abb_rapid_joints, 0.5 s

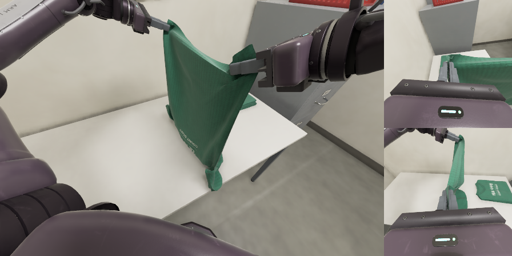R joints 137 55 -88 130 -44 11 -44, 410 20 498, 50 74 -46, 83 -55 1, 3. L joints 131 60 -115 73 -33 38 -102, 690 314 497, 69 -62 -37, -72 -66 -22, 3. Torso joints 705. Base. Head 18 48. Camera 130 26 614, 63 21 -75, 31 -95 0
T_ROB_R: MoveAbsJ [137.4,54.7,-88.2,130.0,-44.4,11.5,-44.1], vmax, fine, tool0;
T_ROB_R: g_MoveTo 3.5;
T_ROB_L: MoveAbsJ [131.4,60.2,-115.0,73.1,-33.2,38.4,-101.8], vmax, fine, tool0;
T_ROB_L: g_MoveTo 3.3;
Set_torso [705.1];
Set_base [0.0,0.0,0.0];
Set_head [18.1,48.0];

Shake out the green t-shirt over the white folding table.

T_ROB_R: MoveAbsJ [142.7,54.4,-87.9,121.2,-50.8,13.7,-43.8], vmax, fine, tool0;
T_ROB_R: g_MoveTo 5.8;
T_ROB_L: MoveAbsJ [128.8,51.6,-108.8,65.8,-30.8,34.0,-90.8], vmax, fine, tool0;
T_ROB_L: g_MoveTo 5.8;
Set_base [0.1,0.0,0.0];
